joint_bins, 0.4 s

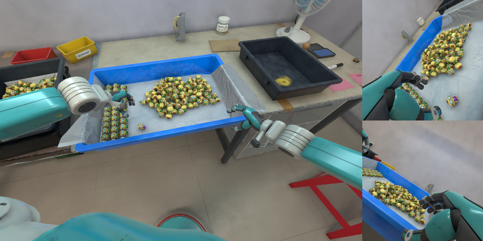R joints 66 47 -96 85 -144 -11 -123, 408 -61 893, 17 62 -76, 77 40 50, 43, tips 10 4 82, 14 57 83, 3 57 83, -9 57 80, -18 59 72. L joints 34 77 -48 110 -129 42 -126, 357 254 905, 6 -20 -98, -99 -13 -3, 35, tips 9 -8 82, 16 -53 82, 4 -54 83, -6 -27 43, -14 -26 40. Torso joints 387. Head 15 54. Camera 107 20 1267, 56 15 -81, 26 -97 0

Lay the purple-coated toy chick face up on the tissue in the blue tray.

done
